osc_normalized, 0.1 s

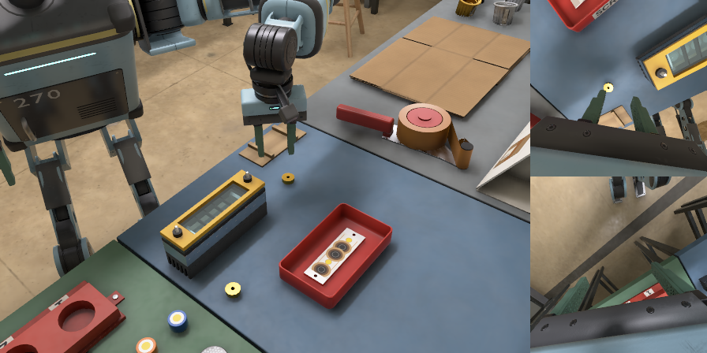R 394 -177 157, 0 0 -100, 0 100 0, 110. L 472 338 106, 0 0 -100, -34 -94 0, 45. Base. Camera 1181 37 715, -70 27 -66, 40 91 -5

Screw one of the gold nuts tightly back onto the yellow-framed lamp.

[0.000, 0.000, 0.000, 0.000, 0.000, 0.000, -1.00, -0.019, 0.045, -0.095, 0.003, 0.000, 0.129, 0.19, 0.000, 0.000, 0.000]
